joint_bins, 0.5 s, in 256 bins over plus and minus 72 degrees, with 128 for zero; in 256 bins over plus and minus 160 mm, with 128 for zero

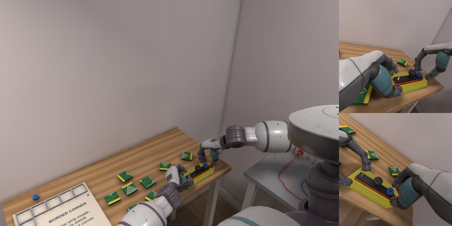R joints 78 58 -75 118 40 -64 57, 663 -205 46, 0 0 -100, 99 16 0, 33, tips 22 31 153, 34 85 155, 9 85 155. L joints 58 43 -69 115 8 -35 105, 638 -58 28, 12 -76 -64, -99 -4 -14, 48, tips 23 -24 153, 34 -92 155, 9 -92 155. Torso joints 510. Base. Camera -47 459 911, 73 -44 -52, -50 -87 3

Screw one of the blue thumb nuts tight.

131 131 124 124 148 153 86 70 128 128 128 128 128 128 128 128 128 128 128 128 128 128 128 128 115 128 128 128 128 128 128 128 128 128 128 128 128 128
